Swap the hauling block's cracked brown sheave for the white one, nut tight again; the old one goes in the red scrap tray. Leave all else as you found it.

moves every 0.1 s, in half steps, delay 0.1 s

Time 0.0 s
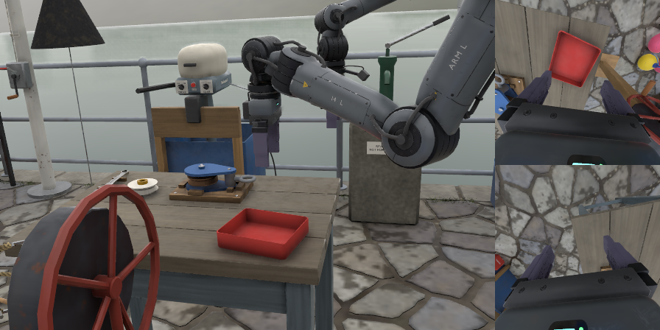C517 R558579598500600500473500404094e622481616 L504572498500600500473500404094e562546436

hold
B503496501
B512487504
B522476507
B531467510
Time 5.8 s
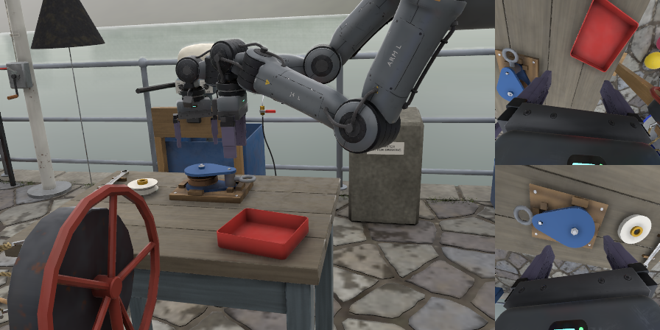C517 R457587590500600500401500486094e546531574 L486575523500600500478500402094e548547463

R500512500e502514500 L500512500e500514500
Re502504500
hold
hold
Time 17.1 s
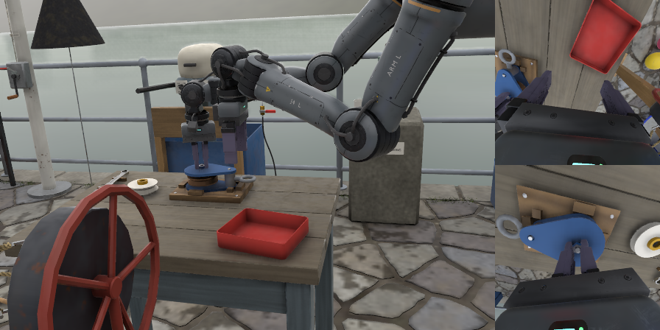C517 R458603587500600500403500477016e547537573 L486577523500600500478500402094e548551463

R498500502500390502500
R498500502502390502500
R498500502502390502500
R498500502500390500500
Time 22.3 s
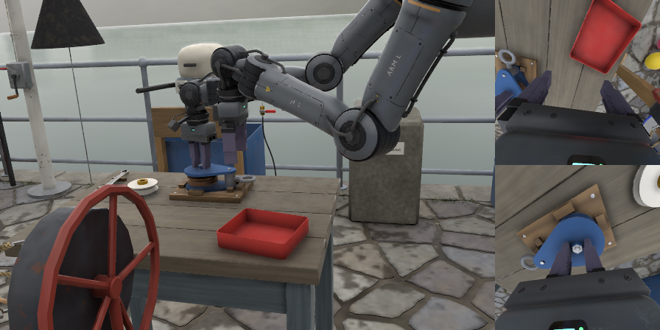C517 R458603588500600500422500562027e546536571 L486577523500600500478500402094e548551463

R500500500500608500500
R500500500500610500500
R498498500500602500500
R500500500502562498500
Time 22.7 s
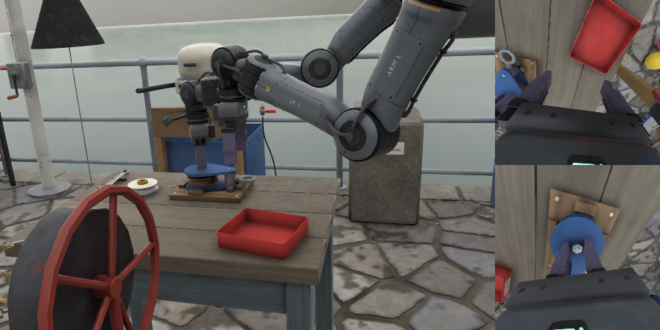C517 R458603588499600499494501600027e543533567 L486577523500600500478500402094e548551463

hold
R502500500500502500500
R500500500500498500473
R500500500500498500500
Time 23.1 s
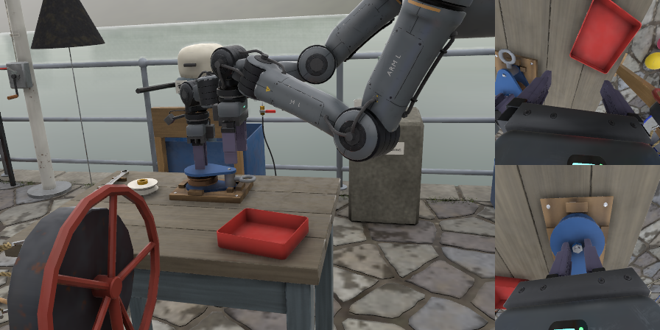C517 R458603588500600500512500599027e540531566 L486577523500600500478500402094e548551463

hold
hold
hold
hold
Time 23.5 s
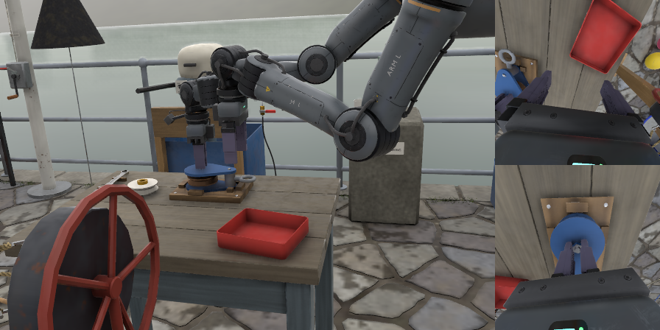C517 R458603588500600500511500599016e541531566 L486577523500600500478500402094e548551463

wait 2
R500500500500454500500e516516510
R500500500500408500500
R500500502500392500500
R500500502500390500500
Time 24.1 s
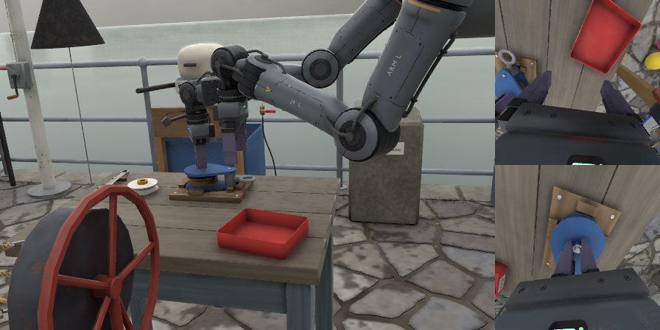C517 R458603587500600500468500595016e543533568 L486577523500600500478500402094e548551463

R500500502500388500500
R500500502500390500500
R500500502500390502500
R500500502500390502500
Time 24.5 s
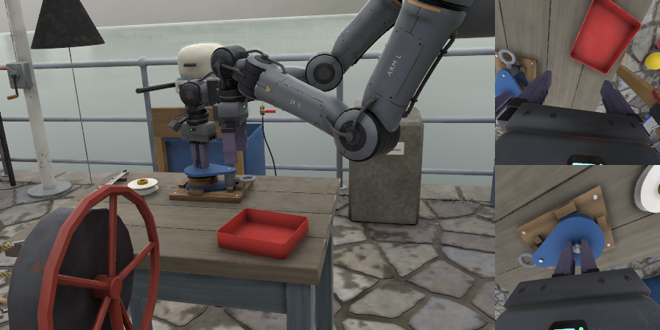C517 R458603587500600500408500539016e546536571 L486577523500600500478500402094e548551463

R500500502502390500500
R498500502502388500500
R498500502500388500500e494488525
R498500502500390500500
